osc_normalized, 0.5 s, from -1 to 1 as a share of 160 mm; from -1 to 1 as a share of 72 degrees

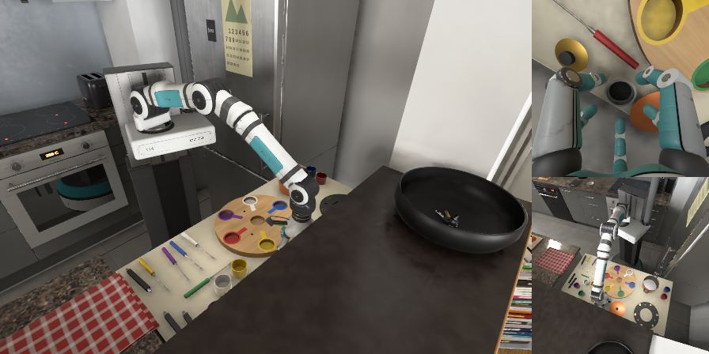R 693 291 70, 0 0 -100, -1 100 0, 79, tips 0 -48 146, 46 -15 146, 28 39 146, -28 38 146, -46 -15 146. Base. Camera 1231 -127 809, -73 40 -55, 48 88 0

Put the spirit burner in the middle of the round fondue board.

[0.000, -0.002, -0.181, 0.000, 0.000, 0.000, 0.51, 0.000, 0.061, -0.006, -0.056, 0.016, -0.005, -0.034, -0.044, -0.005, 0.034, -0.050, -0.005, 0.056, 0.022, -0.005, 0.000, 0.000, 0.000]
